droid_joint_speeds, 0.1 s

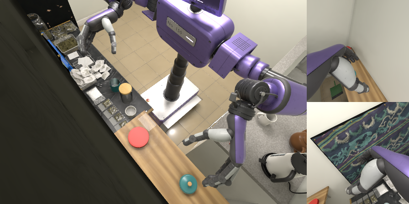R joints 110 56 -78 145 -130 83 -31, 656 -163 558, 52 69 -50, 81 -59 3, 141, tips 27 -1 218, 37 165 219, 7 168 219, -22 168 213, -49 171 185. L joints 9 105 25 127 72 -82 135, 686 610 598, 70 -28 -65, -27 -95 13, 141, tips 27 1 218, 37 -165 219, 7 -168 219, -22 -169 213, -49 -172 184. Torso joints 435. Camera 911 526 1290, -34 -30 -89, -75 66 6

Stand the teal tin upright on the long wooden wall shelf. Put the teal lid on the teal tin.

[-0.16, 0.54, -0.34, -0.15, 0.01, -1.18, -0.85, 0.28, -0.001, 0.028, 0.002, 0.000, -0.019, -0.002, 0.000, -0.033, 0.000, 0.000, -0.035, 0.000, 0.004, -0.029, 0.009, -0.05, 0.00, -0.08, -0.15, 0.03, 0.13, -0.63, 0.25, -0.001, 0.022, 0.002, -0.001, -0.041, -0.002, 0.000, 0.034, 0.000, 0.000, 0.035, 0.000, 0.000, 0.008, 0.009, -0.010]
